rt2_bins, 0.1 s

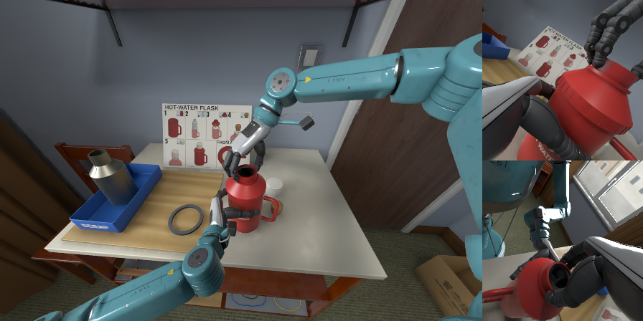R 478 -152 222, 1 -1 -100, -16 99 -1, 50, tips 15 14 124, 21 79 125, 3 78 126. L 483 -140 110, 36 -89 -27, -93 -38 0, 96, tips 16 19 120, 22 -97 127, 5 -97 126. Base. Head -20 37. Camera 176 -29 510, 75 -27 -61, -34 -94 0

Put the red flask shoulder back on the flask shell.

0 128 128 128 129 128 116 163 128 128 128 128 128 128 128 128 128 128 128 128 128 128 128 27 128 128 128 128 128 128 128 128 128 128 128 128 128 128
